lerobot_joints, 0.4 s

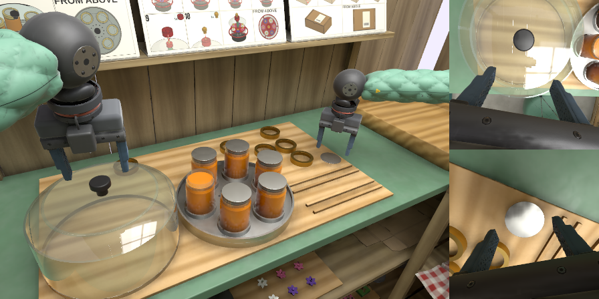R joints 105 59 -108 105 -84 83 -80, 760 -360 53, 0 0 -100, -82 -57 0, 79. L joints 118 66 -97 120 100 -91 45, 656 329 251, 20 -4 -98, -18 -98 0, 80. Torso joints 497. Base. Camera 191 332 559, 74 -39 -54, -45 -89 3
{"right_j1.pos": 105.4, "right_j2.pos": 58.5, "right_j3.pos": -107.8, "right_j4.pos": 105.1, "right_j5.pos": -83.6, "right_j6.pos": 83.2, "right_j7.pos": -80.0, "right_grip.pos": 71, "left_j1.pos": 118.0, "left_j2.pos": 65.8, "left_j3.pos": -97.2, "left_j4.pos": 120.5, "left_j5.pos": 100.4, "left_j6.pos": -91.2, "left_j7.pos": 44.5, "left_grip.pos": 72, "t1.pos": 496.8, "forward.pos": 0.0, "left.pos": 0.0, "turn_left.pos": 0.0}

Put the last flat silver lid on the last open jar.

{"right_j1.pos": 103.5, "right_j2.pos": 58.5, "right_j3.pos": -108.1, "right_j4.pos": 105.3, "right_j5.pos": -85.1, "right_j6.pos": 81.5, "right_j7.pos": -79.7, "right_grip.pos": 71, "left_j1.pos": 118.0, "left_j2.pos": 65.8, "left_j3.pos": -97.2, "left_j4.pos": 120.4, "left_j5.pos": 100.4, "left_j6.pos": -91.2, "left_j7.pos": 44.5, "left_grip.pos": 72, "t1.pos": 496.8, "forward.pos": 0.0, "left.pos": 0.0, "turn_left.pos": 0.0}
